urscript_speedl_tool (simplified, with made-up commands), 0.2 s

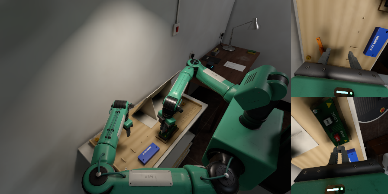R 103 781 592, -16 98 -10, 55 0 -83, 12. L -133 755 558, -1 100 0, 75 1 -66, 57. Camera 882, -1 65 76, 100 1 0

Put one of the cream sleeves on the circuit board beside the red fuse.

right: speedl(in_tool([0.013, 0.000, 0.073, 0.00, 0.00, 0.00]), a=5)
right: rq_move(237)
left: speedl(in_tool([0.000, 0.000, 0.000, 0.00, 0.00, 0.00]), a=5)
left: rq_move(122)
